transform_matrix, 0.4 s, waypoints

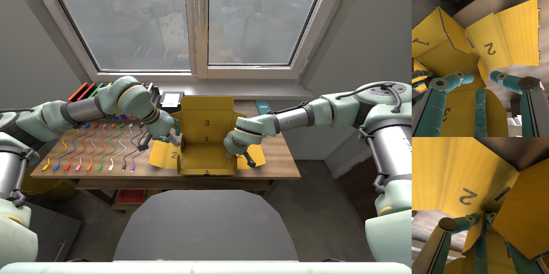R 482 -106 22, 40 6 -91, -1 100 6, 0, tips 0 -9 146, 5 4 146, -4 4 144. L 470 122 103, 22 -27 -94, -4 96 -29, 32, tips 0 28 146, 19 -11 146, -20 -11 146. Base. Head 0 49. Camera 102 2 538, 65 0 -76, 0 -100 0
right matrix: -0.915 -0.013 0.402 0.482 0.011 0.998 0.058 -0.106 -0.402 0.057 -0.914 0.022; gripper: 0.000; thumb: 0.000 -0.009 0.146; index: 0.005 0.004 0.146; middle: -0.004 0.004 0.144
left matrix: -0.975 -0.044 0.216 0.470 -0.104 0.956 -0.273 0.122 -0.195 -0.289 -0.937 0.103; gripper: 0.032; thumb: 0.000 0.028 0.146; index: 0.019 -0.011 0.146; middle: -0.020 -0.011 0.146
base: 0.000 0.000 0.000
head: 0.000 0.854

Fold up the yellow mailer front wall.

right matrix: -0.924 -0.006 0.381 0.483 0.016 0.998 0.054 -0.108 -0.381 0.056 -0.923 0.015; gripper: 0.026; thumb: -0.001 0.015 0.130; index: -0.022 -0.013 0.122; middle: 0.020 -0.012 0.123
left matrix: -0.885 -0.411 0.219 0.459 -0.457 0.678 -0.577 0.123 0.089 -0.610 -0.787 0.096; gripper: 0.059; thumb: 0.000 0.038 0.147; index: 0.031 -0.018 0.147; middle: -0.031 -0.018 0.147
base: 0.000 -0.001 0.000
